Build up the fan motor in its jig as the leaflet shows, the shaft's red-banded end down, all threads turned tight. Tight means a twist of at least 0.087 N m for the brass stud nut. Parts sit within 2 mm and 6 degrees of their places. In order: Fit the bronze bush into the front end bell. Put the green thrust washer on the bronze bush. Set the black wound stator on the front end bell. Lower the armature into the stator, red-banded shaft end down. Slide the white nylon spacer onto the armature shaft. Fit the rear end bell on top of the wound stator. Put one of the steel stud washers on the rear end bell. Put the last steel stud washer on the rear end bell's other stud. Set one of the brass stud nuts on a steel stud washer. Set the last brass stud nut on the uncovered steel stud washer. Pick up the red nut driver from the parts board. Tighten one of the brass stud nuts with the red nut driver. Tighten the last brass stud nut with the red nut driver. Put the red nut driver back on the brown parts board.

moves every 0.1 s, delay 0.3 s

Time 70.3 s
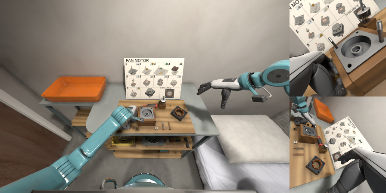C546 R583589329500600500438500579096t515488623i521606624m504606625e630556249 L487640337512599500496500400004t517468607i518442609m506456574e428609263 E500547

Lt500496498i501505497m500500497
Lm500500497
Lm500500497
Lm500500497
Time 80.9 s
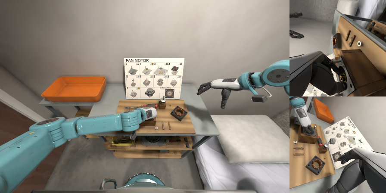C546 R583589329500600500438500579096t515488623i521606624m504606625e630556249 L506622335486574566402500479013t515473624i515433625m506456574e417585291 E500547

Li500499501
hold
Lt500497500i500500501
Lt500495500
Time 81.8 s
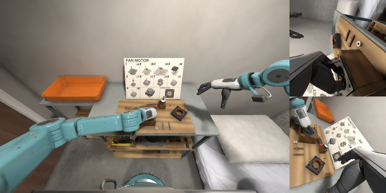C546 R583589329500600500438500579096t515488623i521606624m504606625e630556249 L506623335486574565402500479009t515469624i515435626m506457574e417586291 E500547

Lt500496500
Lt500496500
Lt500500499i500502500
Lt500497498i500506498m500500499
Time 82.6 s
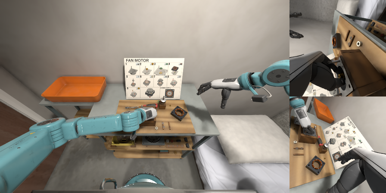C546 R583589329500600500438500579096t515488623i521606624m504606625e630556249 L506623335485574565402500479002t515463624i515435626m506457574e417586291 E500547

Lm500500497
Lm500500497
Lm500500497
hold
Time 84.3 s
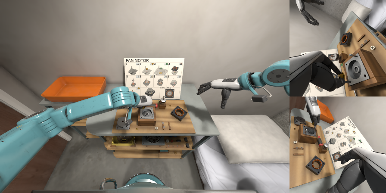C546 R583589329500600500438500579096t515488623i521606624m504606625e630556249 L498609337486592536407500463002t515463624i515436625m506456567e413577295 E500547

L478508508482489488500
L478509507483489488500
L479509507484489487500
L479510507484489486500
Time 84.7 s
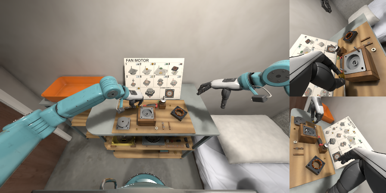C546 R583589329500600500438500579096t515488623i521606624m504606625e630556249 L489612339496600507414500448002t515463624i515436625m506456567e407577292 E500547

L479510507484489485500
L478511506485489485500
L478511506486489485500
L477512506487489484500e492506488
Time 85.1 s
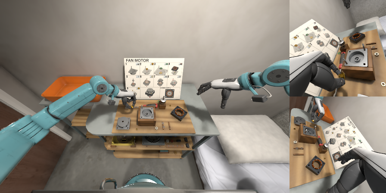C546 R583589329500600500438500579096t515488623i521606624m504606625e630556249 L481616342515597483424500435002t515463624i515436625m506456567e401579288 E500547

L477514505487489483500
L477517505488489483500
L478521505488489482500
L480524504489490482500
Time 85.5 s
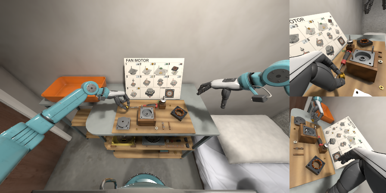C546 R583589329500600500438500579096t515488623i521606624m504606625e630556249 L472620344540586467435500424002t515463624i515436625m506456567e398582283 E500547

L485525503491491485500
L489524502494493488500t501495499i501505499
L495519501496495492500t501494498i501506499m500499499
L499513499498498496500t501493498i501507499m500499498
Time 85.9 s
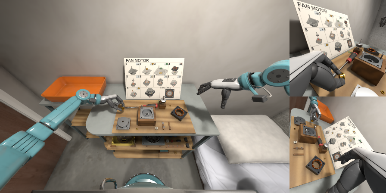C546 R583589329500600500438500579096t515488623i521606624m504606625e630556249 L464628346565565461448500415002t515463624i515436625m506456567e399587278 E500547

L500506500499499499500t501494499i501506499m500499498
Lt501497499i501504499m500500499
Lm500501501
Li500504499
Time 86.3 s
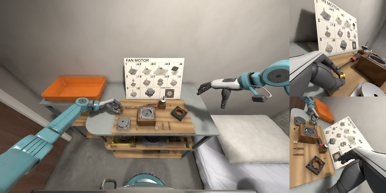C546 R583589329500600500438500579096t515488623i521606624m504606625e630556248 L462635347575553462455500411001t515462624i515436625m506455566e403592277 E500547

Lm500500502
L500502500
L500504500
L500505500
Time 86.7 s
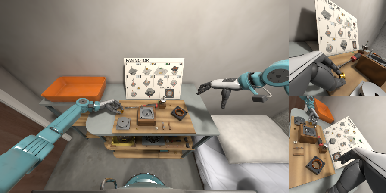C546 R583589329500600500438500579096t515488623i521606624m504606625e630556249 L462636347575553462455500411002t516463624i516436625m506456565e404592277 E500547

L500505500
L500504500
L500502500
hold
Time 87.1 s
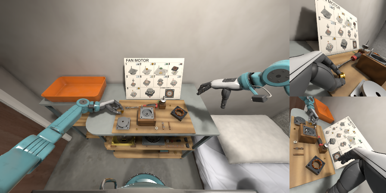C546 R583589329500600500438500579096t515488623i521606624m504606625e630556249 L462637347575553462455500411002t516463624i515436625m507456567e404592277 E500547

hold
Lt500498500i500502500
Lt499500500i500501500
Lt500501500i500499500
Lt500502500i500498500
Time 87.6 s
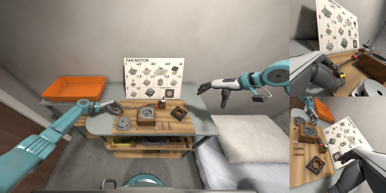C546 R583589329500600500438500579096t515488623i521606624m504606625e630556249 L462638347575553462455500411002t516463624i515436625m507456567e405592277 E500547

Lt500502500i500498500
Lt500503500i500497500
Lt500507500m500500502
Lt500507500i500500499m500499503
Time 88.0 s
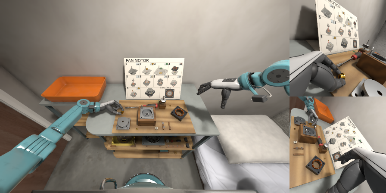C546 R583589329500600500438500579096t515488623i521606624m504606625e630556249 L462638347575553462455500411005t515465624i515434626m506456567e405592277 E500547

Li500501500m500499503
Lt500503500m500500502
L501500501m500500502
L502499503m500500502
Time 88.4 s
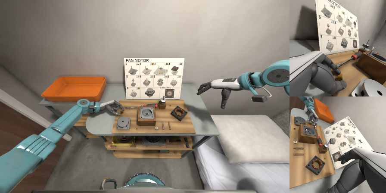C546 R583589329500600500438500579096t515488623i521606624m504606625e630556249 L462638347575553462455500411012t515471624i515432625m507455569e405592277 E500547

L503499503501500502500m500500502
L502498501504500507500
L501498500506500514500m500500502
L502497499509500519500
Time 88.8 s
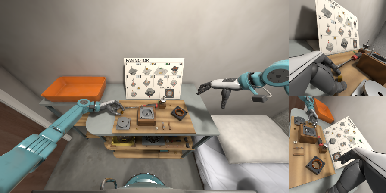C546 R583589329500600500438500579096t515488623i521606624m504606625e630556249 L462638348575554462455500411014t515473624i515433626m507455571e406592278 E500547

L503496499511500523500m500501501
L504496498511500525500m500501501
L504496498511500525500
L505498497512501525500
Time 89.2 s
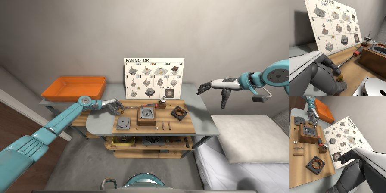C546 R583589329500600500438500579096t515488623i521606624m504606625e630556249 L462638348561572469455500411014t515473624i515433626m507455573e400590276 E500547

L505499497512501526500
L504499498512500526500
L504499499512499526500
L504500499512500526500
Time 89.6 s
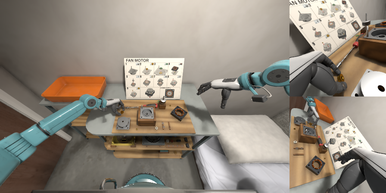C546 R583589329500600500438500579096t515488623i521606624m504606625e630556249 L463637347531594484454500411013t515473624i515433626m507456574e394585276 E500547

L504500499512500525500
L504501499511500523500
L503501499509500519500
L502500499507500514500e511502507
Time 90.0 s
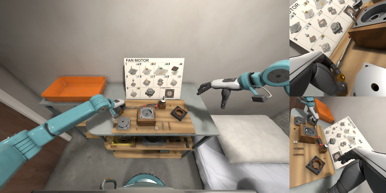C546 R583589329500600500438500579096t515488623i521606624m504606625e630556249 L464637347495600502454499411013t515473624i515433626m507456574e397585278 E500547

L501500500504500509500
hold
hold
hold
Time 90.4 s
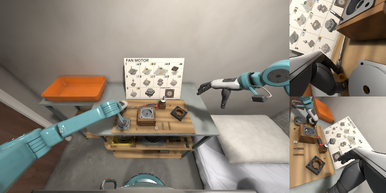C546 R583589329500600500438500579096t515488623i521606624m504606625e630556249 L464637347471595515455500411013t515473624i515433626m507456574e403588281 E500547

hold
L499501499500506500500
L499501499500513500500
L499501500500516500500
L499501500500516499500
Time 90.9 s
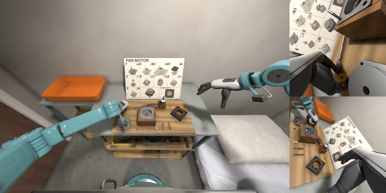C546 R583589329500600500438500579096t515488623i521606624m504606625e630556249 L464637347470594516454500411013t515473624i515433626m507456574e404588282 E500547

L499501500500515499500
L499502500500514500500
L499502500500509500500
hold
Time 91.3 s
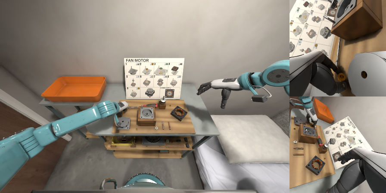C546 R583589329500600500438500579096t515488623i521606624m504606625e630556249 L464638347474594522435500424013t515473624i515433626m507456574e399585281 E500547

hold
L500502499499500500500i500500499
L501503499
hold
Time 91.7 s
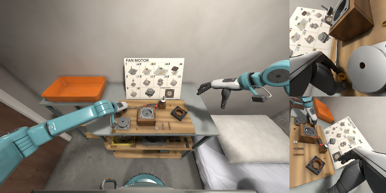C546 R583589329500600500438500579096t515488623i521606624m504606625e630556249 L463638347477594525427501431013t515473624i515433626m507456574e396583280 E500547

hold
Lt501498500i500501500
Lt502494499i501505499m500500498
Lt502490498i501509498m500500497
Lt502490498m500500497
Lm500500497
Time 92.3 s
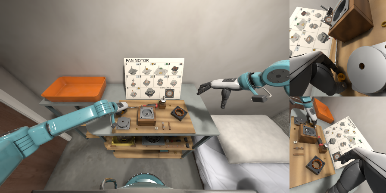C546 R583589329500600500438500579096t515488623i521606624m504606625e630556249 L464638347477594525427500431013t514473624i515434625m507456574e396583281 E500547

Lt502494499i501504500m500500497
Li501504499m500500497
Lt502493498i501505499m500500497
Li501505499m500500497
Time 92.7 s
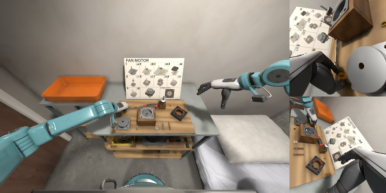C546 R583589329500600500438500579096t515488623i521606624m504606625e630556249 L464638347477594525427500431004t514467623i516440623m507456571e396583281 E500547

Lt501492498m500500497
L500500500m500500497
L500498500
L500497500i500507498m500499498
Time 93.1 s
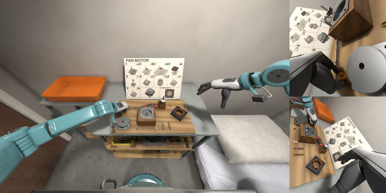C546 R583589329500600500438500579096t515488623i521606624m504606625e630556249 L464638347477594525427500431003t515467623i516440624m507456567e396583281 E500547

L500496500t501497500i500504499
L499498501497499497500t501499500i500502499m500499500
L499501501494498494500m500500502
L498500502491497490500i500502500
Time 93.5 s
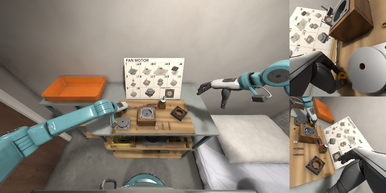C546 R583589329500600500438500579096t515488623i521606624m504606625e630556248 L464637347477594525427500431003t514466623i516440624m507456564e396582280 E500547

L497498502488496487500m499501503
L496496503486495484500
L496496502484495482500t500497500i501503499
L496497503484495481500i501504499
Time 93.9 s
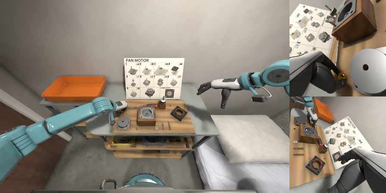C546 R583589329500600500438500579096t515488623i521606624m504606625e630556248 L464637347484597516429500430004t515467624i516439624m507455565e395581281 E500547

L497498503485494481500
L497500502485494480500t500496499
L497501502485494480500
L497501502486494479500
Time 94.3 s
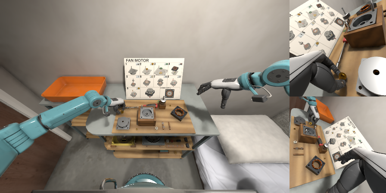C546 R583589329500600500438500579096t515488623i521606624m504606625e630556249 L463636347507600493434500425004t515467624i516440625m506456566e393578281 E500547

L497502502487494479500i500504499
L497504501487495479500
L497504501487495480500
L497503501489495482500
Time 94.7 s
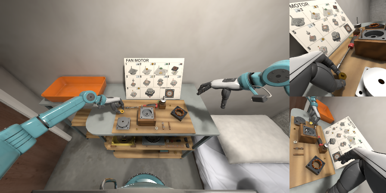C546 R583589329500600500438500579096t515488623i521606624m504606625e630556248 L462636348536590474441500419003t515466624i516440625m506456566e395580281 E500547

L498503500491496484500
L499503500494497488500
L499502500496498493500
L500500500498499497500
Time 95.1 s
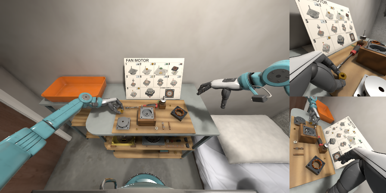C546 R583589329500600500438500579096t515488623i521606624m504606625e630556248 L462636348561570462447500415003t515466624i516440625m506456566e400586280 E500547

L500500500
hold
L500500500500500500500
L500500500
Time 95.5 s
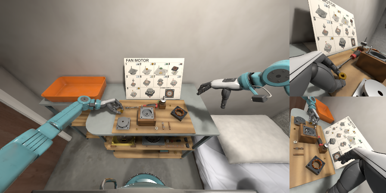C546 R583589329500600500438500579096t515488623i521606624m504606625e630556249 L462637348570559460450500413003t515466624i516440625m506456566e403588280 E500547

L500502500
L500503500
L500503500
L500503500
L500503500
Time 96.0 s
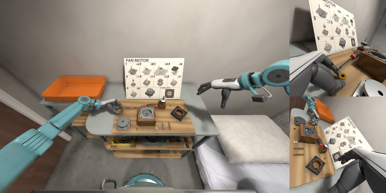C546 R583589329500600500438500579096t515488623i521606624m504606625e630556249 L462637348570559460450500413003t515466624i516440625m506456566e403588280 E500547

L500502500
L500501500
L500501500
hold
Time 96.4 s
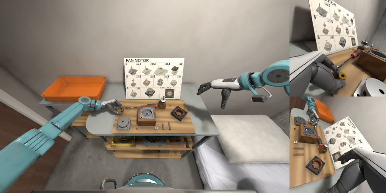C546 R583589329500600500438500579096t515488623i521606624m504606625e630556249 L462638348570559460450500413003t515466624i516440625m506456566e404589281 E500547

hold
Lt499498500i500502500
Lt499500500i500501500
Lt500501500i500499500
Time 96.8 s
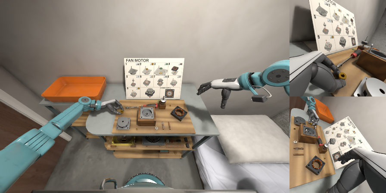C546 R583589329500600500438500579096t515488623i521606624m504606625e630556249 L462639348570559460450500413003t515466624i516440625m506456566e404589281 E500547

Lt500502500i500499500
Lt500503500i500498500
Lt500504500i500497500
Lt500511500i500492500m500500502
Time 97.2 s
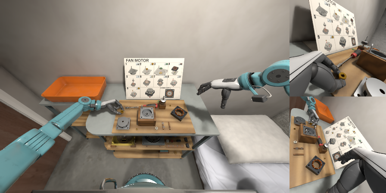C546 R583589329500600500438500579096t515488623i521606624m504606625e630556249 L462639348570559460450500413004t515467624i516438625m506456567e404589281 E500547

Lt499512500
Lt499511500m500500502
Lt499507500m500500502
Lm500500502
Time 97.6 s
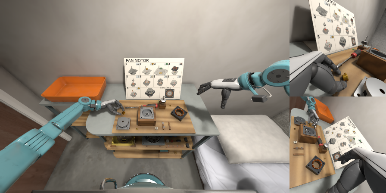C546 R583589329500600500438500579096t515488623i521606624m504606625e630556249 L462639348570559460450500413014t516473624i516433625m506456568e404589281 E500547

Lm500500502
Lt499501500m500500502
Lt499500500m500500502
Lt499499500m500500502
Lt499498500m500500502
L500499500t499497500m500500502
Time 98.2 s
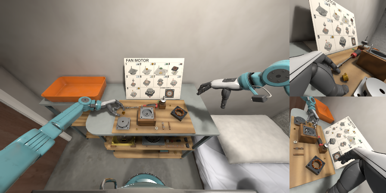C546 R583589329500600500438500579096t515488623i521606624m504606625e630556249 L462639348570559460450500413023t515481624i516430625m506456571e404589281 E500547

L500497500t499497500i499500500m500500502
L500493500t500497500
L500489500
L501488500503502504500e488491499
L502490500509505512500
L504491499514507519500
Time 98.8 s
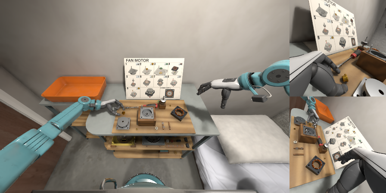C546 R583589329500600500438500579096t515488623i521606624m504606625e630556249 L462637348570559460450500413020t514478624i515429625m506457574e403588280 E500547

L504492498516507521500
L504492498515507521500
L504492498515508520500
L505492498515508520500
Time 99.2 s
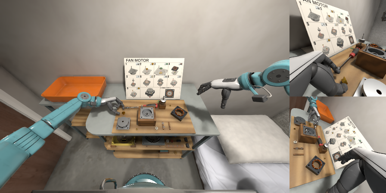C546 R583589329500600500438500579096t515488623i521606624m504606625e630556248 L462633348558573464445502417019t515477624i515429625m506457574e397584280 E500547

L504494497515508521500
L504494497515508521500
L504494497515508521500
L503495498512506516500
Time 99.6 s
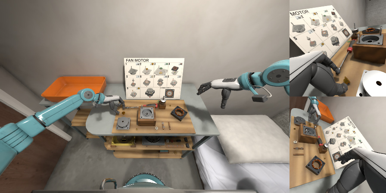C546 R583589329500600500438500579096t515488623i521606624m504606625e630556248 L463631347530593479435503424019t515477624i515429625m506457574e392577281 E500547

L502498499506503508500
hold
hold
hold
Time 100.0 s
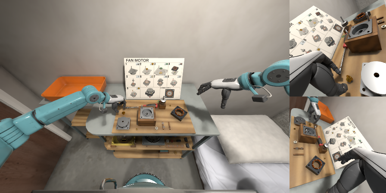C546 R583589329500600500438500579096t515488623i521606624m504606625e630556249 L464629347502600498427500432019t515477624i515429625m506457574e392574283 E500547

L502503498502495503500i500502500
L505507497504489505500t501495499i501506499m500500499
L507509496505487506500t500499500i500502500m500499500
L507508496505487507500t501496499i501505499m500500499
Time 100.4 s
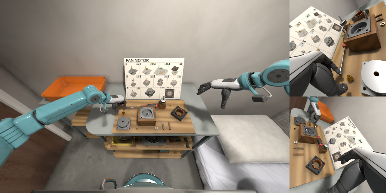C546 R583589329500600500438500579096t515488623i521606624m504606625e630556249 L464629347499600500427500432019t515477624i515429625m506457574e392574283 E500547

L507508497505487507500t500501500i500498500m500500501
L507508497505488506500
L504509498503492504500t500502501
L502510499t500501501
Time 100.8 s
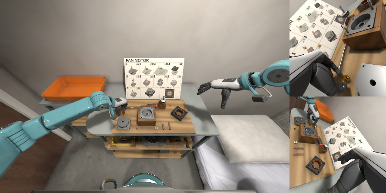C546 R583589329500600500438500579096t515488623i521606624m504606625e630556249 L466632345490599506441499419014t515474624i516434625m506456574e395578283 E500547

L500509500
L500506500
L500504500
hold
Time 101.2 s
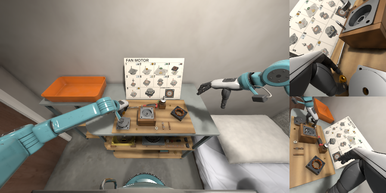C546 R583589329500600500438500579096t515488623i521606624m504606625e630556249 L467636345485598509449500414017t515476624i516431625m506456575e399583283 E500547

L500501500
hold
hold
Lt500494500i499503500
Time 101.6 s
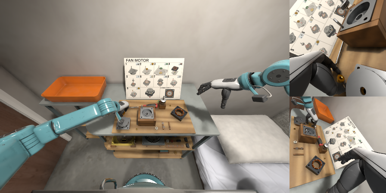C546 R583589329500600500438500579096t515488623i521606624m504606625e630556249 L467637345485598509449500414017t515476625i516431625m506456575e400584282 E500547

hold
Lt500494500i500504500
Lt500495500i500504500
Lt500495500i500504500
Lt500498499i500501500
Lt501495498i501505499m500500498
